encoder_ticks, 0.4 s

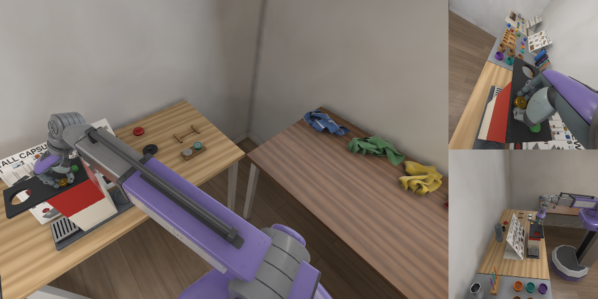R joints -24 98 135 29 -74 -52, 625 357 304, -1 1 -100, 28 96 1, 23, tips 15 27 122, 24 65 123, 6 64 123, -9 31 78, -18 32 70. Torso joints 717. Base. Camera 22 129 894, 55 -36 -75, -55 -84 0
1781,3165,135,2380,1203,1458,23,15,27,122,24,65,123,6,64,123,-9,31,78,-18,32,70,717,0,0,2048

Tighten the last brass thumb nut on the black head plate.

1732,3171,99,2180,1326,1831,6,17,42,118,23,61,122,6,59,121,-9,30,74,-17,31,66,717,0,0,2048
